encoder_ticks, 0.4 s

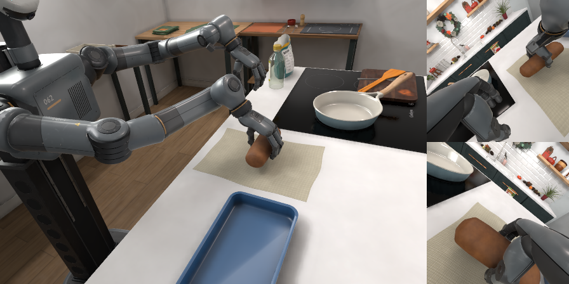R joints 78 11 -68 58 40 -80 81, 716 70 48, 0 0 -100, 96 -29 0, 55, tips 17 12 123, 27 83 124, 6 83 124, -16 86 121. L joints 44 70 -26 103 72 -72 19, 642 307 154, 0 -1 -100, -96 29 -1, 46, tips 17 -15 124, 26 -78 124, 6 -78 124, -15 -78 121. Torso joints 641. Base. Camera 772 -669 592, -23 79 -57, 97 21 -10
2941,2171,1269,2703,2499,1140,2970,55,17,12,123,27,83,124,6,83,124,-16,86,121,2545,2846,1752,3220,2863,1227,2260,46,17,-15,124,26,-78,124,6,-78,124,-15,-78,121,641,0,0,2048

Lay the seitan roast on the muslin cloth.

2926,2164,1240,2691,2495,1170,2989,54,17,11,123,27,84,125,6,84,124,-16,87,121,2544,2848,1753,3223,2864,1227,2261,46,17,-15,124,26,-78,124,6,-78,124,-15,-78,121,641,0,0,2048
